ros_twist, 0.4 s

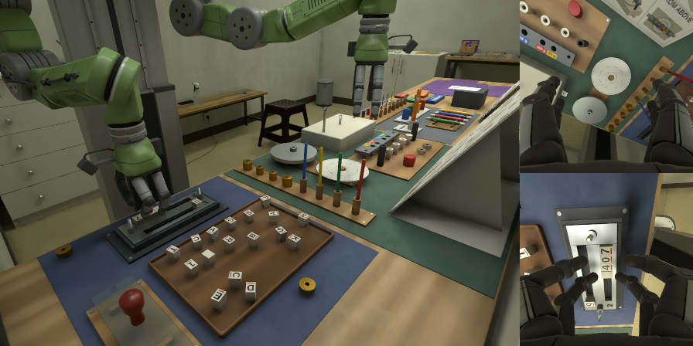R 312 -129 847, -1 1 -100, -100 -9 1, 45, tips 18 -31 131, 18 31 130, -18 21 147, -18 -21 147. L 466 364 996, 0 0 -100, 57 -82 0, 126, tips 18 74 147, 18 -74 147, -18 -74 147, -18 74 147. Base. Camera 842 -270 1172, -69 57 -45, 65 76 -3

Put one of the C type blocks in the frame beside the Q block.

right_twist: {linear: {x: 0.047, y: 0.005, z: 0.062}, angular: {x: 0.00, y: 0.00, z: -0.11}}
right_gripper: {position: 0.046}
right_thumb: {thumb_x: 0.000, thumb_y: 0.000, thumb_z: 0.000}
right_index: {index_x: 0.000, index_y: 0.000, index_z: 0.000}
right_middle: {middle_x: 0.000, middle_y: 0.000, middle_z: 0.000}
right_ring: {ring_x: 0.000, ring_y: 0.000, ring_z: 0.000}
left_twist: {linear: {x: 0.000, y: 0.000, z: 0.000}, angular: {x: 0.00, y: 0.00, z: 0.00}}
left_gripper: {position: 0.126}
left_thumb: {thumb_x: 0.000, thumb_y: 0.000, thumb_z: 0.000}
left_index: {index_x: 0.000, index_y: 0.000, index_z: 0.000}
left_middle: {middle_x: 0.000, middle_y: 0.000, middle_z: 0.000}
left_ring: {ring_x: 0.000, ring_y: 0.000, ring_z: 0.000}
cmd_vel: {linear: {x: 0.000, y: 0.000}, angular: {z: 0.000}}
